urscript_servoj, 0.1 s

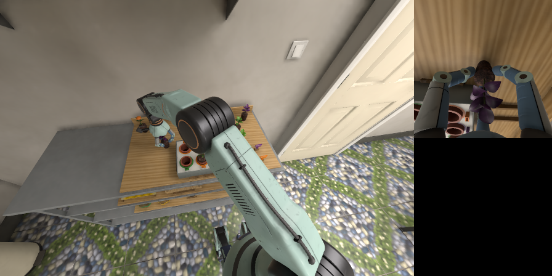R joints -33 49 61 -5 62 60, 524 353 64, 0 1 -100, 91 -42 0, 35, tips 0 -24 146, 24 14 147, -22 12 146. Torso joints 247. Base. Camera 48 198 668, 60 -10 -79, -16 -99 0
servoj([-0.5758, 0.8584, 1.0646, -0.0928, 1.0813, 1.0500])
rq_move(191)
set_thumb([0.000, -0.024, 0.146])
set_index([0.024, 0.014, 0.147])
set_middle([-0.022, 0.012, 0.146])
set_torso([0.247])
set_base([0.000, 0.000, 0.0000])

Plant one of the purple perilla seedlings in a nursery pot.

servoj([-0.5771, 0.8447, 1.0614, -0.0920, 1.0979, 1.0496])
rq_move(220)
set_thumb([0.000, -0.014, 0.143])
set_index([0.013, 0.008, 0.142])
set_middle([-0.014, 0.007, 0.143])
